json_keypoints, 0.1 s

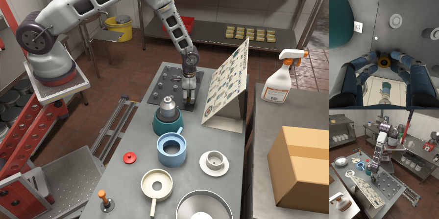R 714 -286 829, 0 -1 -100, 56 83 0, 31, tips 19 -24 146, 18 23 146, -18 23 146, -18 -24 146. Base. Camera 153 -955 1625, 37 60 -71, 83 -55 -3
{"arm": {"points": [713.3, -285.6, 949.2, 699.4, -307.5, 829.3, 728.1, -265.1, 829.1], "thumb": [18.9, -24.3, 146.2], "index": [18.4, 22.9, 146.1], "middle": [-18.4, 23.5, 146.0], "ring": [-18.4, -24.2, 146.3]}, "base": [0.0, 0.0, 0.000]}

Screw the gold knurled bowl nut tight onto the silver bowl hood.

{"arm": {"points": [713.3, -285.6, 949.2, 701.2, -304.8, 829.3, 726.2, -267.7, 829.2], "thumb": [18.9, -20.3, 146.2], "index": [18.4, 18.9, 146.1], "middle": [-18.4, 19.5, 146.1], "ring": [-18.4, -21.1, 147.2]}, "base": [-0.1, 0.0, 0.000]}
